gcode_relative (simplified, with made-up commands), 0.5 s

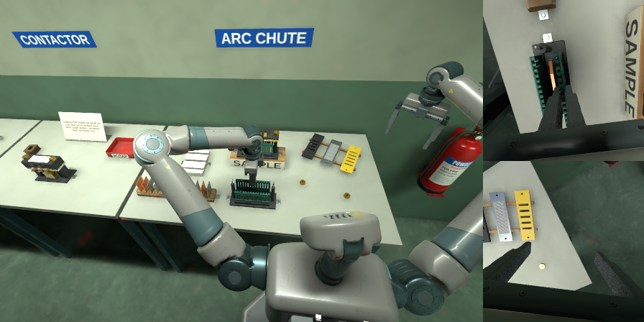R 602 -360 277, 0 0 -100, -58 -81 0, 128. L 464 234 106, 0 0 -100, 100 -1 0, 10. Base. Camera -168 156 923, 67 13 -73, 13 -99 -6

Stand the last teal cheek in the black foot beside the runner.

T2 G91 G1 X-0.3 Y-1.9 Z-14.1 A0.0 B0.0 C0.0 S6.6
